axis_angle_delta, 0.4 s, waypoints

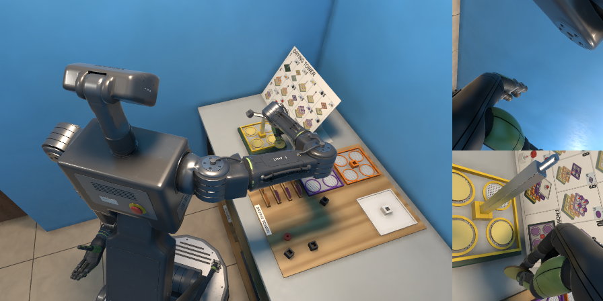R 516 -350 896, -19 -20 -96, 98 -14 -17, 0, tips 15 38 124, 17 51 126, 7 45 63, -10 42 56, -22 42 51. L -144 284 701, -64 16 75, 77 15 62, 96, tips 15 12 123, 21 -106 124, 4 -106 125, -13 -107 122, -28 -104 102. Base. Camera -364 -386 1854, 61 19 -77, 29 -96 -1

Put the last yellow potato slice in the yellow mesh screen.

right position: 2.6 1.0 0.0; rotation: 0.30 0.05 -0.95 25.9; thumb: 0.2 1.1 -0.4; index: 0.2 -1.2 -0.5; middle: 0.0 0.0 0.0; ring: 0.0 0.0 0.1; little: 0.0 0.0 0.0
left rotation: -0.26 0.96 0.09 0.1
base: 0.0 0.0 0.0
